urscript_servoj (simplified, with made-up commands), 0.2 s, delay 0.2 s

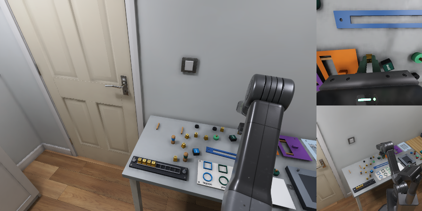R joints -19 61 60 0 59 -11, 680 147 825, -1 0 -100, -50 87 0, 14. Torso joints 447. Base. Camera -105 63 1507, 58 58 -57, 71 -71 0
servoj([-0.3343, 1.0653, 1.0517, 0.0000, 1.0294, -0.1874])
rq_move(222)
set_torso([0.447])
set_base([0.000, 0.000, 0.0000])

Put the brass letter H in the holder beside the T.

servoj([-0.3354, 1.0202, 1.0467, 0.0000, 1.0790, -0.1864])
rq_move(254)
